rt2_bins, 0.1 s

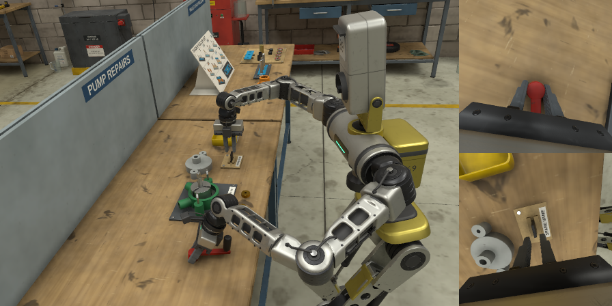R 425 -363 922, 0 0 -100, -96 30 0, 19. L 598 135 866, 52 -5 -85, -15 -99 -3, 31. Base. Camera 517 1006 1725, -5 -86 -51, -99 11 -8

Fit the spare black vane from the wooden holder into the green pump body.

0 128 128 122 128 128 128 212 128 128 128 128 128 128 207 128 128 128
